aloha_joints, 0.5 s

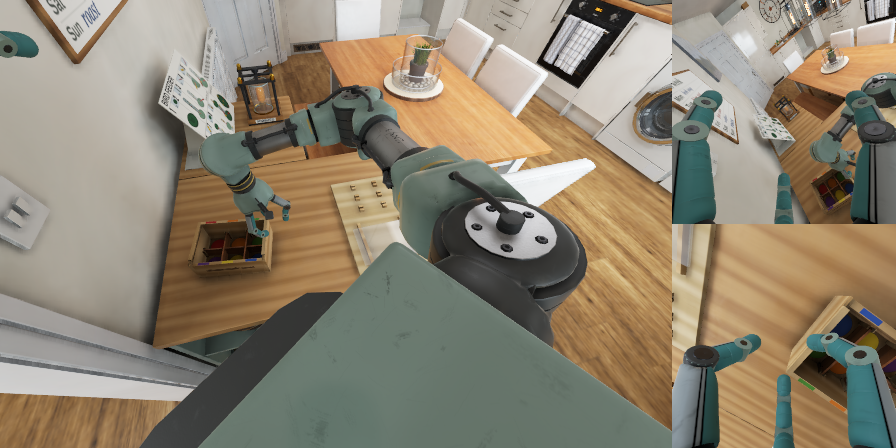R joints 77 37 -94 93 115 -112 43, 490 -241 121, -11 -18 -98, 61 76 -21, 59, tips 0 -38 146, 33 19 147, -32 19 146. L joints 162 21 -125 124 29 -18 -139, 430 -95 659, 58 -77 -25, -81 -59 -6, 142, tips 0 82 147, 71 -41 147, -71 -41 147. Torso joints 487. Base. Head -47 54. Camera 76 -55 683, 40 -43 -81, -73 -68 0
[2.828, 0.365, -2.186, 2.156, 0.501, -0.317, -2.419, 1.00, 0.000, 0.082, 0.147, 0.071, -0.041, 0.147, -0.071, -0.041, 0.147, 1.349, 0.644, -1.637, 1.629, 2.012, -1.949, 0.748, 0.42, 0.000, -0.038, 0.146, 0.033, 0.019, 0.147, -0.032, 0.019, 0.146, 0.487, 0.000, 0.000, 0.000, -0.821, 0.941]

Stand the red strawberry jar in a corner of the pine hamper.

[2.828, 0.365, -2.186, 2.156, 0.501, -0.317, -2.420, 1.00, 0.000, 0.082, 0.147, 0.071, -0.041, 0.147, -0.071, -0.041, 0.147, 1.372, 0.892, -1.748, 1.823, 2.030, -2.050, 0.732, 0.42, 0.000, -0.038, 0.146, 0.033, 0.019, 0.147, -0.032, 0.018, 0.146, 0.487, 0.000, 0.000, 0.000, -0.819, 0.941]
